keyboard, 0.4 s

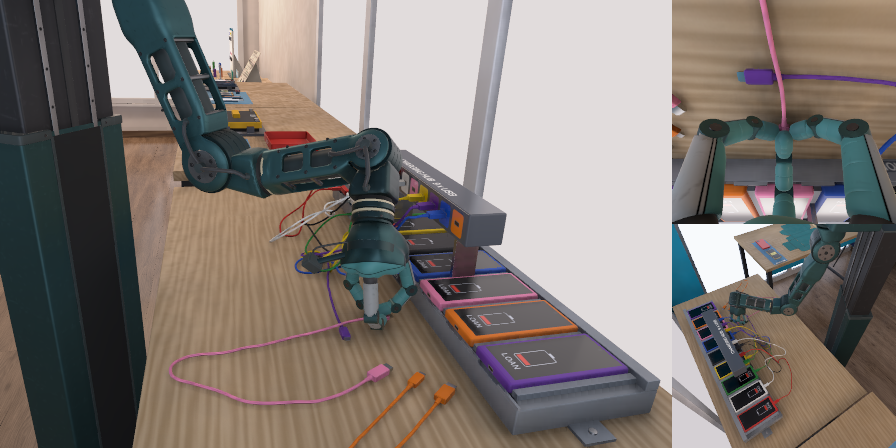R 88 404 661, 18 98 4, 27 -9 96, 6, tips 0 -15 137, 14 8 137, 3 -2 130. Base. Camera 412, 2 36 93, 100 -4 0

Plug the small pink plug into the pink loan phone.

> r2 x6 thumb 0 -2 1 index 2 2 2 middle -2 1 2
